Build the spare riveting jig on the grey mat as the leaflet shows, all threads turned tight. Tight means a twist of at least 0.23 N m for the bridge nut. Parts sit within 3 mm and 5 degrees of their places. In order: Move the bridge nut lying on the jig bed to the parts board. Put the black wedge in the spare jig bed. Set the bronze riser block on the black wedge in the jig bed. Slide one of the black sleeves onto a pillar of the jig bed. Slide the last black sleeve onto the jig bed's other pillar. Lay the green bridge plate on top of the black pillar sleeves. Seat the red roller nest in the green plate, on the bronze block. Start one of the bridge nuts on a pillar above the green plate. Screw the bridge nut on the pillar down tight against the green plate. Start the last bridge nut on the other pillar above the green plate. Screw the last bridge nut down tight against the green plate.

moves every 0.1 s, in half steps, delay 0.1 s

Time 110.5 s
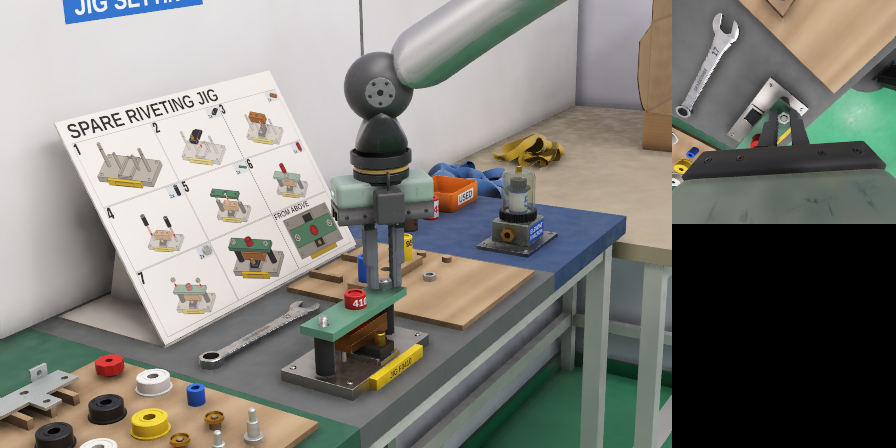C518 R505601520500600500600500508016e587503523

R500500500500608500500
R500500500500608500500
R500500500500602500500
R500498500502564499500
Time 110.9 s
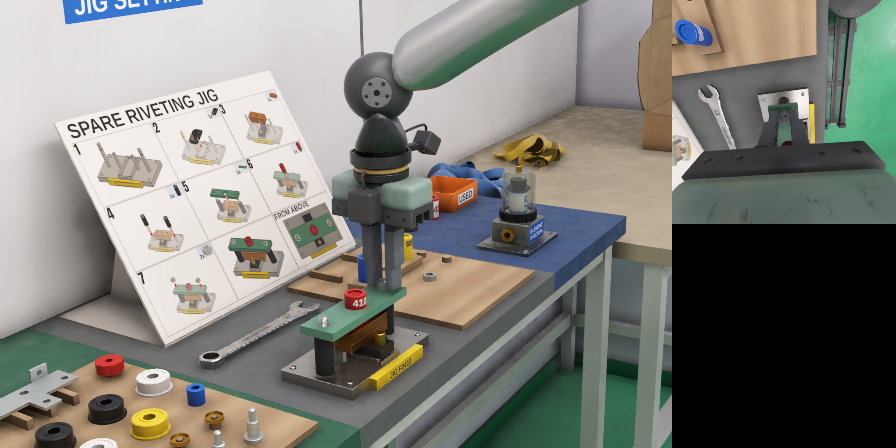C518 R505601521500600500573500432016e588505517

R500498500502522499500
hold
hold
hold
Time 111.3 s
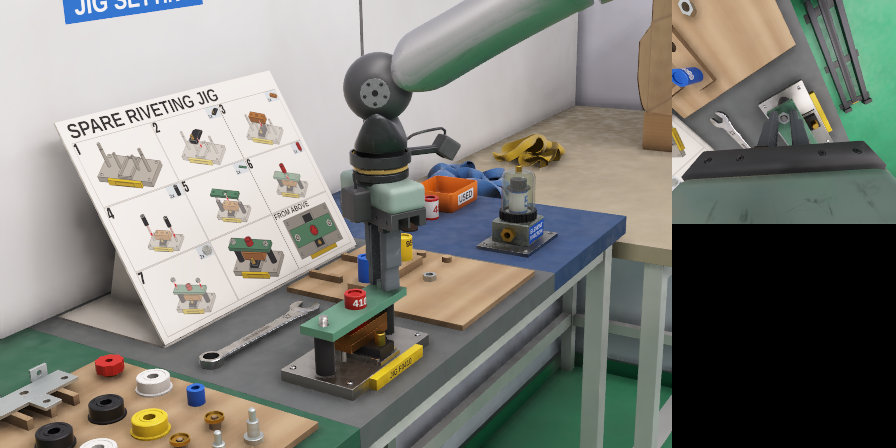C518 R505601521500600500551500414016e588506514

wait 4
R500496500500500500510
R500496500500500500509
hold
R500502500
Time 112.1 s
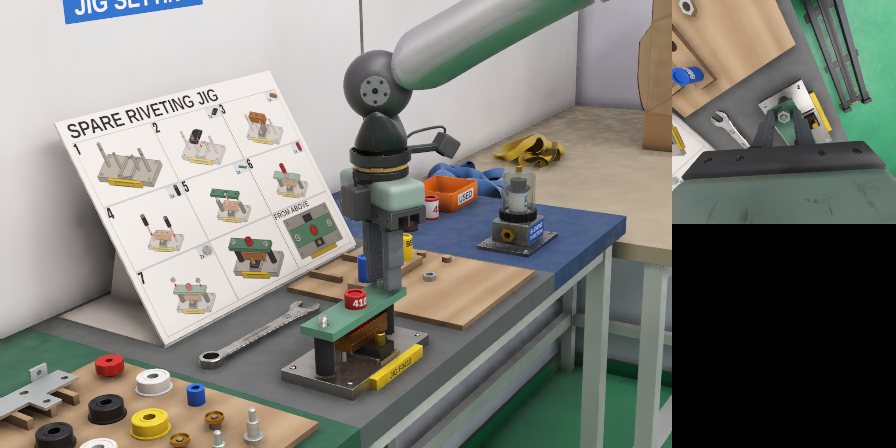C518 R505601520500600500551500414026e588506515

R500502500500476500500
R500502500500432500500
R501500502500404500500
R500500500500396500500e498490522
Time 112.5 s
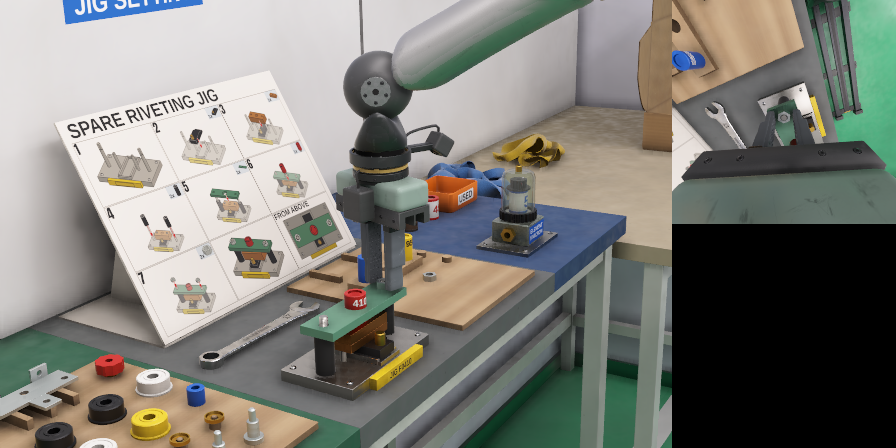C518 R505601520500600500570500428025e588505517

R500500500500394500500
R500500500500394500500
R501500502500396500500
R500500500500396500500
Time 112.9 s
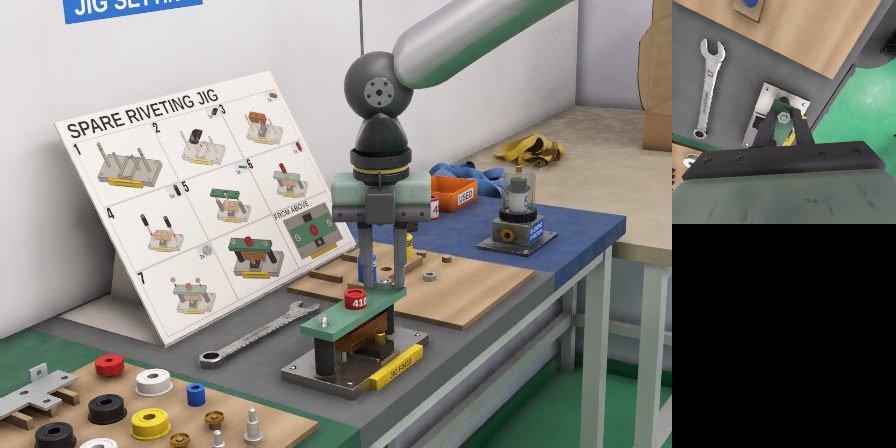C518 R505601521500600500600500501025e587503522

R499500498500394500500
R500500500500394500500
R500500500499396498500
R500500500499396498500
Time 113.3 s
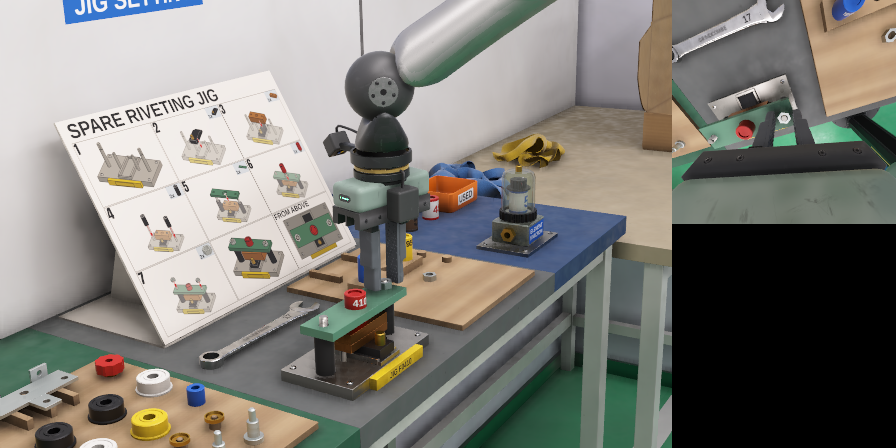C518 R505601520499600500569500573025e586501529

R500500500500396500500
R500498500500394500500
R500500500500394500500
R500500500500394500500
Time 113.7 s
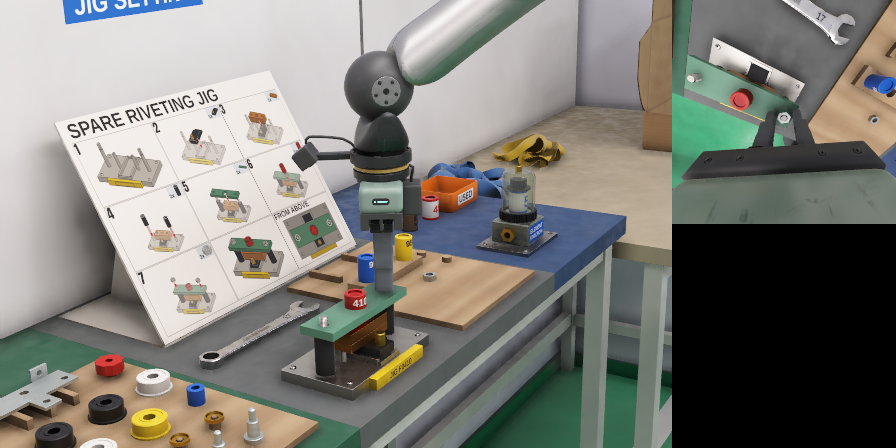C518 R505601520500600500485500599025e584500538

R500500500500396500500
R500500500500396500500
R500500500500394500500e496502521
R500500500500394500500
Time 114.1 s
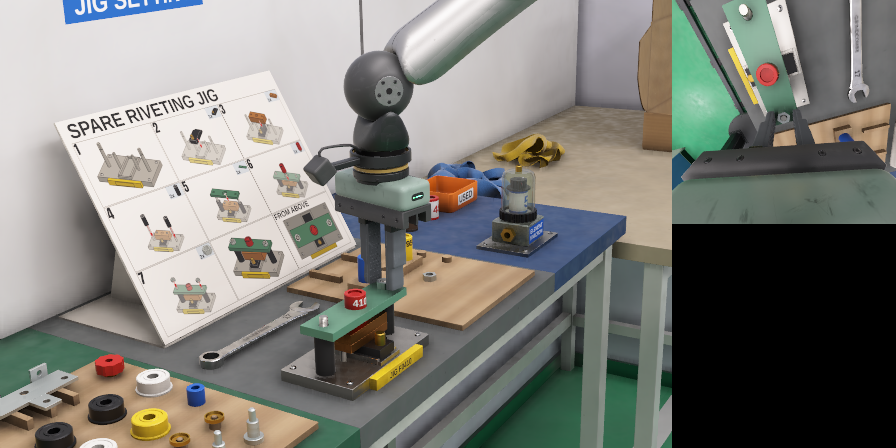C518 R505601521500600500425500566025e583501543

R500500500500396500500
R501500502500396500500
R502500499500394500500
R500502500502394499500
